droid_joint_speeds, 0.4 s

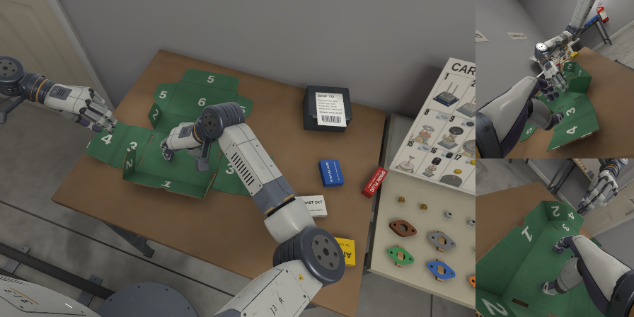R joints 56 29 -63 91 86 -71 -46, 512 -28 817, 2 1 -100, -11 99 0, 75, tips 15 2 124, 24 91 125, 7 93 125, -10 40 65, -22 39 59. L joints 74 67 -92 101 150 -45 -86, 487 187 887, 7 -47 -88, -13 87 -47, 34, tips 15 -27 123, 24 -76 125, 6 -76 125, -10 -40 66, -21 -39 60. Torso joints 632. Camera 189 -283 1513, 47 16 -87, 34 -94 1

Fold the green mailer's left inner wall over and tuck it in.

[0.00, 0.00, 0.00, -0.01, 0.00, 0.00, -0.01, 0.24, 0.000, 0.000, 0.000, 0.000, 0.000, 0.000, 0.000, 0.000, 0.000, 0.000, 0.000, 0.000, 0.000, 0.000, 0.000, -0.66, 0.04, 0.57, -0.29, 0.10, -0.35, -0.36, 0.56, 0.001, 0.028, 0.002, 0.000, 0.000, 0.000, 0.000, 0.000, 0.000, 0.000, 0.000, 0.000, 0.000, 0.000, 0.000, 0.000]
